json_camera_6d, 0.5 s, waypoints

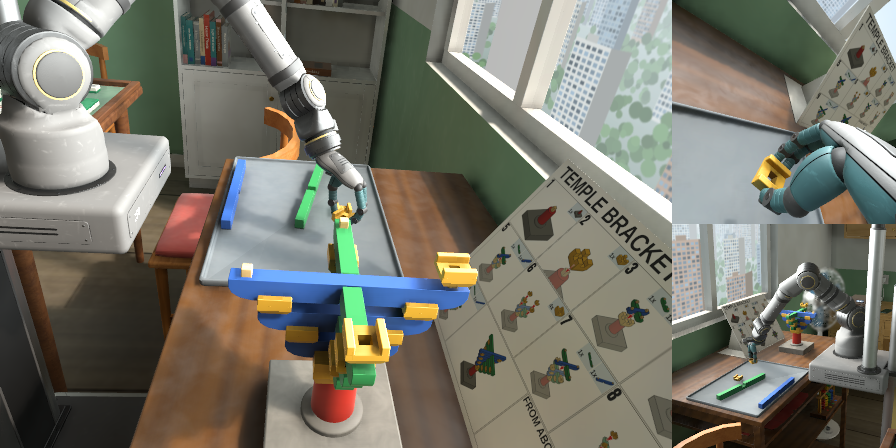R 15 -19 864, -10 86 50, 79 38 -49, 28, tips 12 18 104, 20 58 106, 6 59 105. Base. Camera 493, 10 -86 -51
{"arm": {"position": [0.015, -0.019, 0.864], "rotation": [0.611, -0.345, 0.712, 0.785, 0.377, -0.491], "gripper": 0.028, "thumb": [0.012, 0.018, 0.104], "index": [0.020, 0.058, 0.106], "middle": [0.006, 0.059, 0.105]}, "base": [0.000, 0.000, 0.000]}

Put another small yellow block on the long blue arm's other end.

{"arm": {"position": [-0.025, -0.016, 0.667], "rotation": [0.864, -0.178, 0.472, 0.494, 0.484, -0.722], "gripper": 0.013, "thumb": [0.014, 0.030, 0.102], "index": [0.019, 0.051, 0.104], "middle": [0.005, 0.056, 0.104]}, "base": [0.000, 0.000, 0.000]}
